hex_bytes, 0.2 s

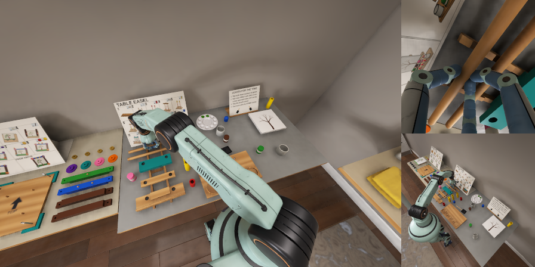R -309 743 467, 1 100 0, 33 0 -94, 12, tips 0 -20 147, 6 8 143, -8 8 143. Base. Head -17 53. Camera 1562, 0 79 61, 100 0 0

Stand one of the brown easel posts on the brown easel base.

8017FC749800800800FFF8008008008137FA80E7E17F280D800800800800800
